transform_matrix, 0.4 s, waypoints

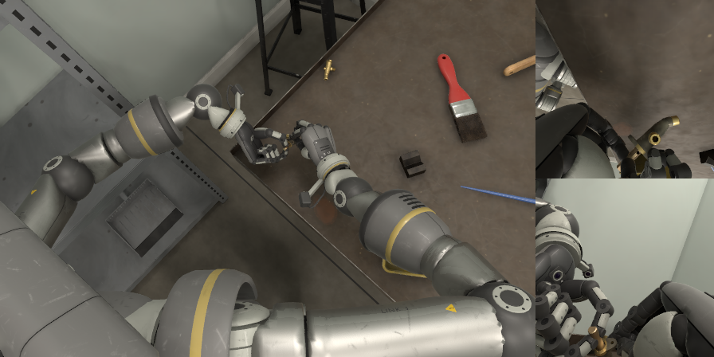R 584 -253 83, 45 51 -73, 81 9 57, 0, tips 11 41 100, 19 41 105, 5 44 101, -8 36 47, -18 35 43. L 558 -240 89, -22 -98 1, 55 -12 83, 0, tips 16 -33 90, 16 -45 91, 5 -38 53, -8 -36 47, -19 -35 43. Camera 240 -333 875, 30 17 -94, -1 -98 -18
right matrix: -0.364 0.813 0.455 0.584 0.853 0.095 0.513 -0.253 0.374 0.575 -0.728 0.083; gripper: 0.000; thumb: 0.011 0.041 0.100; index: 0.019 0.041 0.105; middle: 0.005 0.044 0.101; ring: -0.008 0.036 0.047; little: -0.018 0.035 0.043
left matrix: 0.807 0.549 -0.219 0.558 -0.185 -0.118 -0.976 -0.240 -0.561 0.828 0.006 0.089; gripper: 0.000; thumb: 0.016 -0.033 0.090; index: 0.016 -0.045 0.091; middle: 0.005 -0.038 0.053; ring: -0.008 -0.036 0.047; little: -0.019 -0.035 0.043

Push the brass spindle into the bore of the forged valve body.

right matrix: -0.365 0.814 0.452 0.582 0.852 0.096 0.515 -0.252 0.375 0.573 -0.729 0.083; thumb: 0.013 0.037 0.104; index: 0.020 0.043 0.105; middle: 0.005 0.045 0.106; ring: -0.008 0.034 0.056; little: -0.018 0.033 0.050
left matrix: 0.807 0.548 -0.220 0.561 -0.185 -0.119 -0.976 -0.242 -0.560 0.828 0.005 0.088; thumb: 0.020 -0.051 0.076; index: 0.019 -0.029 0.080; little: -0.018 -0.035 0.043
